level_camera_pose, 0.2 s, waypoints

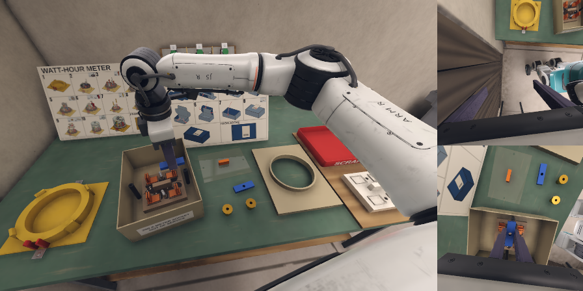R -136 363 308, -1 100 1, 35 1 -94, 21. L -499 74 -192, 0 100 0, 94 0 34, 128. Base. Head -20 44. Camera 487, 0 69 72, 100 0 0
R466591327499600501535501406021 L375519202500600500594500534128 B500500500 E500500

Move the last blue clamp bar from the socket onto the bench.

R478588324500600500535500406000
